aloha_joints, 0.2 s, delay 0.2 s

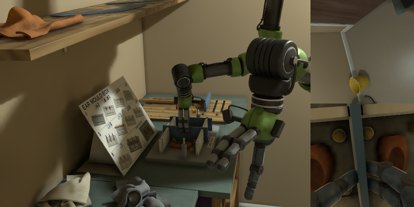R joints 14 0 85 -28 -96 -69, 430 -332 75, 10 15 -98, 56 81 18, 3, tips 0 -11 144, 12 8 146, -12 8 146. L joints 25 29 82 0 -105 0, 683 497 325, 66 30 -69, -63 -29 -72, 126, tips 0 75 145, 12 -74 147, -12 -74 147. Torso joints 809. Base. Camera 1018 1059 690, -30 -90 -31, -94 33 -5
[0.431, 0.507, 1.436, 0.000, -1.832, 0.004, 1.00, 0.000, 0.075, 0.145, 0.012, -0.074, 0.147, -0.012, -0.074, 0.147, 0.237, 0.001, 1.480, -0.482, -1.673, -1.205, 0.02, 0.000, -0.011, 0.144, 0.012, 0.008, 0.146, -0.012, 0.008, 0.146, 0.809, 0.000, 0.000, 0.000]

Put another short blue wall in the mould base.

[0.430, 0.508, 1.435, 0.000, -1.832, 0.004, 1.00, 0.000, 0.075, 0.145, 0.012, -0.074, 0.147, -0.012, -0.074, 0.147, 0.238, 0.004, 1.459, -0.481, -1.656, -1.197, 0.00, 0.000, 0.011, 0.133, 0.012, -0.011, 0.136, -0.012, -0.012, 0.135, 0.809, 0.000, 0.000, 0.000]
